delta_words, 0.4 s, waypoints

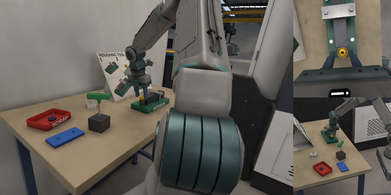R -6 255 771, 18 95 26, 81 1 -59, 44. Base. Camera 338, 2 32 95, 100 -8 0

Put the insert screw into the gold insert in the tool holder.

R left 78 up 26 away 2 tipaway 4 ccw 2 tipleft 6 B500500500
